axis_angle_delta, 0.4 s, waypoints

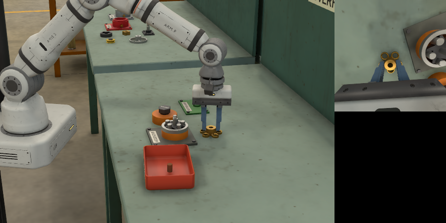R 672 -63 26, 0 0 -100, -100 -9 0, 29. Camera 815 -1568 680, -17 91 -37, 98 18 0

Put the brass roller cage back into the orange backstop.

position: -0.3 -0.1 1.9; gripper: 0.0
